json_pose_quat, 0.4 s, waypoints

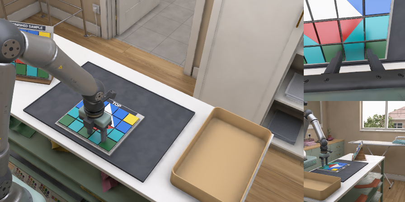R 418 -47 901, 0 0 -100, -1 -100 0, 54. Base. Camera -135 -557 1818, 63 33 -70, 53 -85 7
{"arm": {"position": [0.418, -0.047, 0.901], "rotation": [0.000, -1.000, 0.004, -0.001], "gripper": 0.054}, "base": [0.000, 0.000, 0.000]}

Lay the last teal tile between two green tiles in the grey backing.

{"arm": {"position": [0.424, -0.038, 0.963]}}
